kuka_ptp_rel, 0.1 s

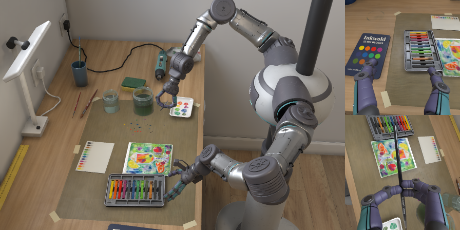R joints 124 22 31 101 -54 -12 55, 411 -75 906, 36 43 -83, 93 -22 29, 0, tips 0 -7 83, 8 4 84, -8 4 84. L joints 108 67 42 130 21 55 1, 362 245 872, 72 4 -69, -1 -100 -7, 82, tips 0 47 96, 8 -46 97, -8 -47 97. Torso joints 303. Camera 302 1036 1831, 5 -76 -65, -100 -7 0

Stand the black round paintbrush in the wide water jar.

R: PTP_REL {A1 -1.43, A2 4.00, A3 2.53, A4 -1.40, A5 0.28, A6 0.30, A7 -2.55}
R: GRIP(0.5)
L: PTP_REL {A1 0.01, A2 0.05, A3 -0.01, A4 -0.01, A5 -0.01, A6 -0.04, A7 -0.02}
L: GRIP(82.5)
